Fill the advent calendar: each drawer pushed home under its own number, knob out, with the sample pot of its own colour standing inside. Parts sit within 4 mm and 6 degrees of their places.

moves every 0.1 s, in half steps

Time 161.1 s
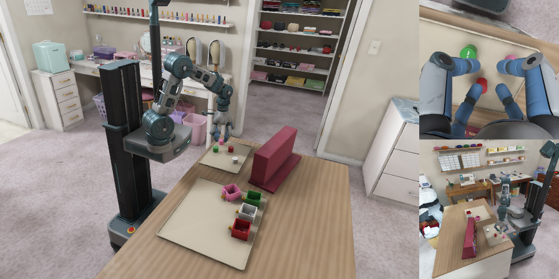C530 R527671546503600497581499559042t500468656i529500656m500529655r471500656e475570515

R510500555507486505500m500505502
R504500526i506500502
R501500508502498500500
Rt500499500
Rm500501500
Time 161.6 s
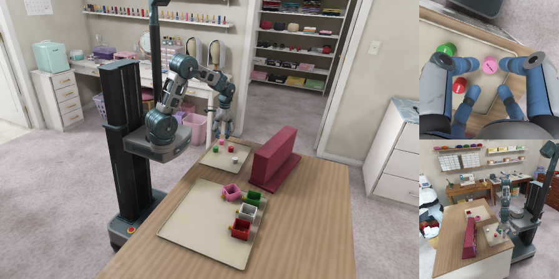C530 R528671557500600500575500566048t500466658i534500657m500534657r466500657e478571518

hold
R500508500t500505500i495500500m500495500r510500500
R498522502m500495500
R498530502500498500500t500505500i495500500m500495500r505500500
R500530500t500505500i495500500m500495500r504500500
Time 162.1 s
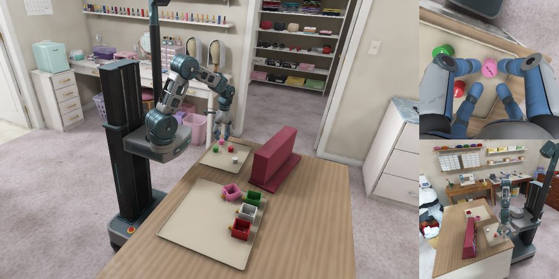C530 R528675557500600500575500566041t500470658i530500657m500530657r474500657e480572519

R500522498t500505500i495500500m500495500
Rt500501500i499500500m500499500r501500500
Rt500504498i494500498m500494498r507500498
Rt500501500i499500500m500499500r501500500
Rt500504499i495500498m500495498r504500498
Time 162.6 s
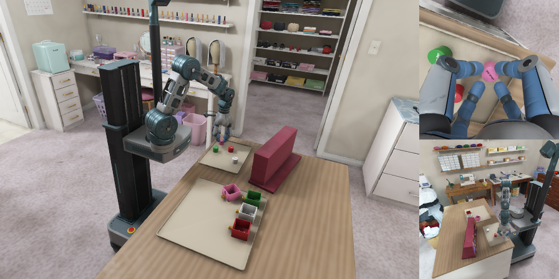C530 R528678557500600500574500567030t500475657i524500657m500524657r478500657e481572520

Rt500503501i498500501m500497501r503500501
Rt500504501i497500501
Rt500504500i498500501m500498501
Rt500505500i496500500m500496500r504500500
Rt500505500i495500500m500495500r505500500
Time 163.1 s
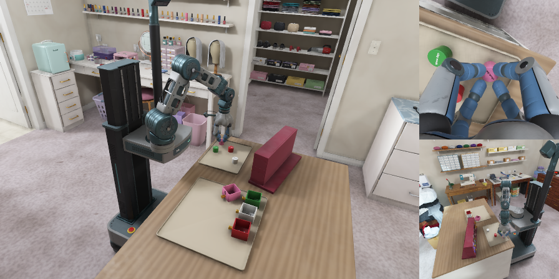C530 R528678557500600500574500567021t500481657i521500657m500521657r481500657e481572520

Rt500505500m500495500r505500500
Rt500505500i496500500m500495500r505500500
Rt500506500i495500500m500495500r505500500
Rt500505500i495500500m500495500r505500500
Rt500500499i498500500m500499500r505500500
